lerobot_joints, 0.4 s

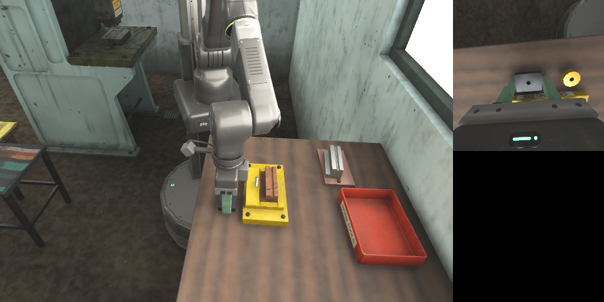R joints 5 47 79 0 53 -73, 595 -116 17, 0 0 -100, -93 38 0, 55. Torso joints 437. Camera 1046 -267 568, -73 24 -65, 31 95 0
{"j1.pos": 5.5, "j2.pos": 47.3, "j3.pos": 79.2, "j4.pos": 0.2, "j5.pos": 53.4, "j6.pos": -73.3, "grip.pos": 50, "t1.pos": 437.3}

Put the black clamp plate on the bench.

{"j1.pos": 5.5, "j2.pos": 47.6, "j3.pos": 79.1, "j4.pos": 0.2, "j5.pos": 53.3, "j6.pos": -73.3, "grip.pos": 70, "t1.pos": 437.3}
